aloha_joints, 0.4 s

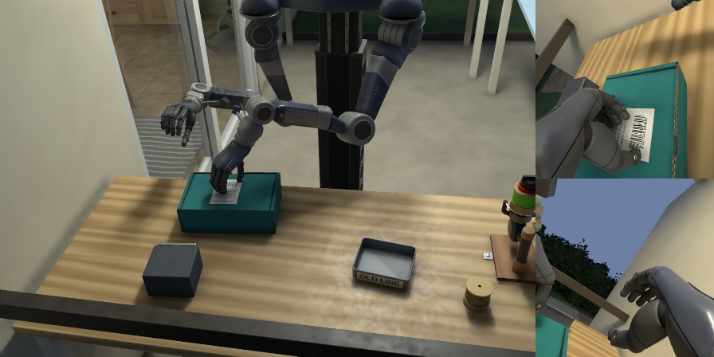R joints 72 -6 -13 114 88 -64 -73, 437 -365 206, 86 8 -49, 49 5 87, 50, tips 15 14 124, 21 79 125, 4 79 125, -13 79 122, -28 82 109. L joints -29 49 -28 68 14 -75 12, 487 -209 99, 0 0 -100, -72 70 0, 46, tips 15 -16 124, 21 -77 126, 4 -77 125, -12 -78 122, -27 -80 109. Torso joints 551. Camera 1606 329 1030, -75 -28 -60, -29 95 -9
[-0.510, 0.847, -0.481, 1.180, 0.246, -1.303, 0.210, 0.48, 0.015, -0.016, 0.124, 0.021, -0.077, 0.126, 0.004, -0.077, 0.125, -0.012, -0.078, 0.122, -0.027, -0.080, 0.109, 1.250, -0.102, -0.230, 1.996, 1.531, -1.110, -1.273, 0.52, 0.015, 0.014, 0.124, 0.021, 0.079, 0.125, 0.004, 0.079, 0.125, -0.013, 0.079, 0.122, -0.028, 0.082, 0.109, 0.551]

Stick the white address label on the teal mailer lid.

[-0.511, 0.866, -0.475, 1.195, 0.253, -1.340, 0.211, 0.49, 0.015, -0.016, 0.124, 0.021, -0.077, 0.126, 0.003, -0.078, 0.126, -0.012, -0.079, 0.122, -0.027, -0.081, 0.109, 1.250, -0.103, -0.230, 1.996, 1.531, -1.111, -1.273, 0.52, 0.014, 0.014, 0.124, 0.021, 0.080, 0.125, 0.004, 0.079, 0.126, -0.013, 0.080, 0.122, -0.028, 0.082, 0.109, 0.551]
